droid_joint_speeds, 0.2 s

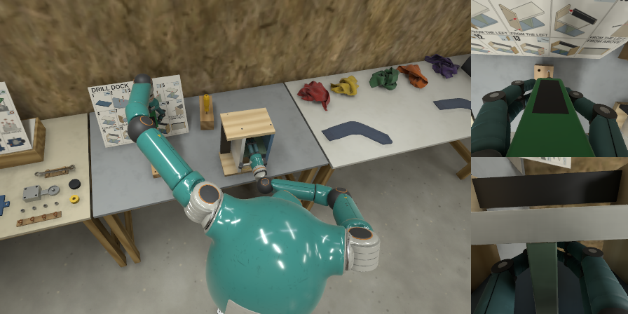R joints 62 12 -83 91 141 62 -82, 492 187 148, 85 52 0, 0 1 100, 9, tips 0 -15 145, 12 11 146, -12 11 146. L joints 88 83 -103 48 -61 78 -80, 452 638 170, 0 -1 -100, 53 -85 1, 35, tips 0 25 145, 12 -26 146, -12 -26 146. Torso joints 489. Base. Camera -379 83 1235, 58 10 -81, 27 -96 7

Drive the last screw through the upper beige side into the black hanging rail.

[0.00, 0.00, 0.00, 0.01, 0.00, 0.00, 0.00, 1.00, 0.000, 0.000, 0.000, 0.000, 0.000, 0.000, 0.000, 0.000, 0.000, 0.01, 0.01, 0.00, 0.02, -0.01, 0.00, 0.01, 0.84, 0.000, 0.000, 0.000, 0.000, 0.000, 0.000, 0.000, 0.000, 0.000, 0.000, 0.000, 0.000, 0.00]
